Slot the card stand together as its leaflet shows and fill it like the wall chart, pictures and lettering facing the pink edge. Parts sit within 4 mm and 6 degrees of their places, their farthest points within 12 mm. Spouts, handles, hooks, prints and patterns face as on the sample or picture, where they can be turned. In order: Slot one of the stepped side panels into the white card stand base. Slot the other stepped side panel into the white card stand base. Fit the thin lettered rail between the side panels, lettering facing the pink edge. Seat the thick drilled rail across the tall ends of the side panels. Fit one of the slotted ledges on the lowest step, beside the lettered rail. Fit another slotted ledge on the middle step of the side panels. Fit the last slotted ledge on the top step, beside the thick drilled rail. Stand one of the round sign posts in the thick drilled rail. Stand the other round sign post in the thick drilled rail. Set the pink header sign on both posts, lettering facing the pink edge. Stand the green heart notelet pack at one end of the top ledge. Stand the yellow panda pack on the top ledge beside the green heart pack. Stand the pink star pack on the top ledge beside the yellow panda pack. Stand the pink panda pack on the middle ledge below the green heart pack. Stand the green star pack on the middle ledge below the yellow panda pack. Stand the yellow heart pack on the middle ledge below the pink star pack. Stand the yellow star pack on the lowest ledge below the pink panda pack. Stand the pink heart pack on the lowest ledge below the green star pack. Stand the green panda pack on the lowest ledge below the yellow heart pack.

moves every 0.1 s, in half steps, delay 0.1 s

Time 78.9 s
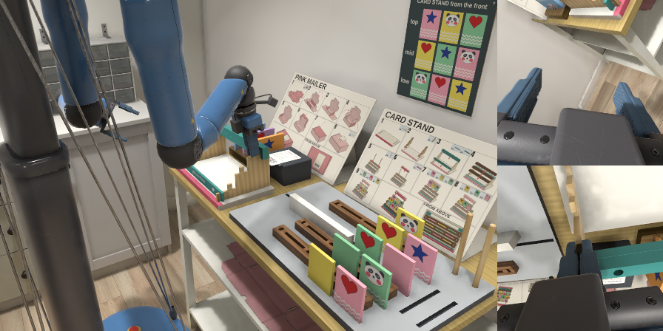C526 R503635537517598505448505585007e462596463 L397638605586550510462576448094e386597530

hold
R500500500
hold
R500500500
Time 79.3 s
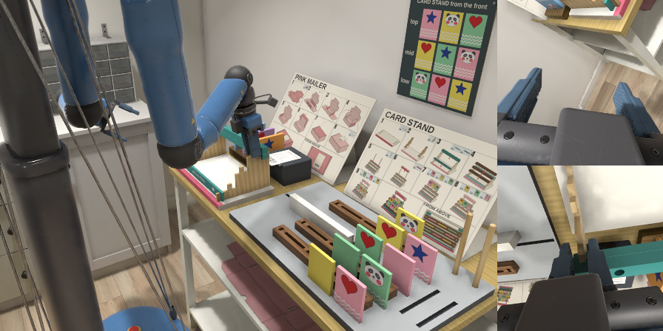C526 R503635537517598504448506585022e462596463 L397638605586550510462576448094e386597530

hold
R500496500
R500484500
R500468500
R500450504503502499500
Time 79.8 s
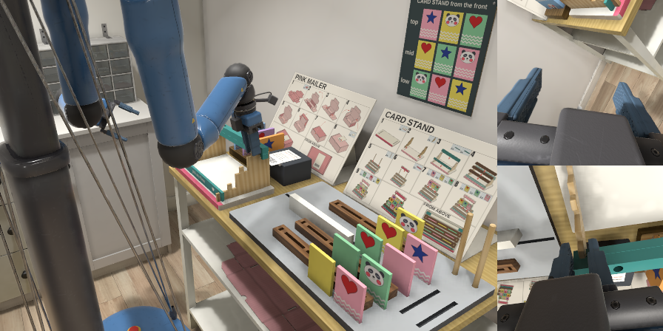C526 R503633537517598504448506585022e462596464 L397638605586550510462576448094e386597530

R502440510507506499500
R500456513509516500500
R500476513509524504500
R500488513510530507500
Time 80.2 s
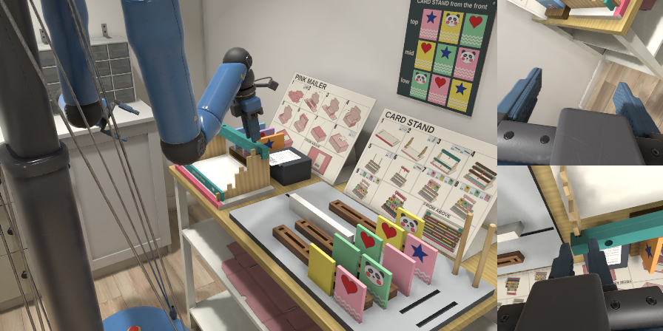C526 R503622539518598508456501590022e463595467 L397638605586550510462576448094e386597530

R501492512509534509500
R500496511507534508500
R500496509507534508503
R500496509507534508500
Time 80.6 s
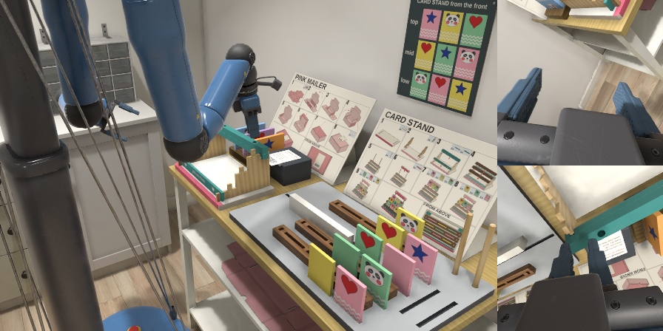C526 R504620542514598510480493598022e465594469 L397638605586550510462576448094e386597530

R500498509507532510505
R500498509507532510500
R500498511507534510500
R500498511507534510500
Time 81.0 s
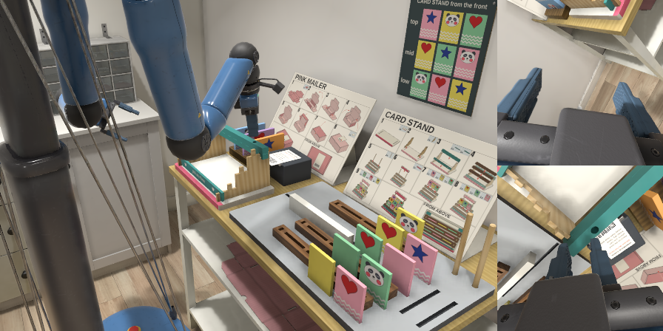C526 R504620544510599512506487599027e466594471 L397638605586550510462576448094e386597530

R499500508505534509505
R499500508505534509500
R500500509504534511500
R500500509504534511500
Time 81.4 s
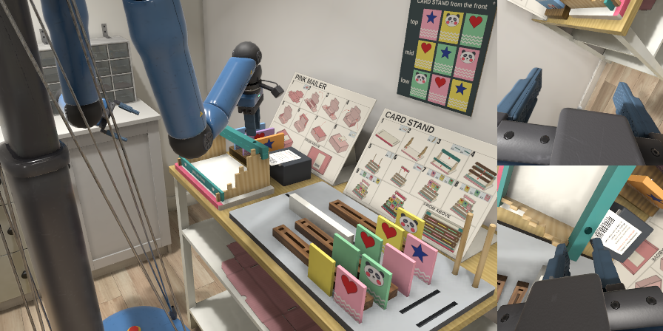C526 R503620546507599514533485593032e467593472 L397638605586550510462576448094e386597530

R500498509504532511504
R499500508504532511500
R499502508501534512500
R499502508501534512500
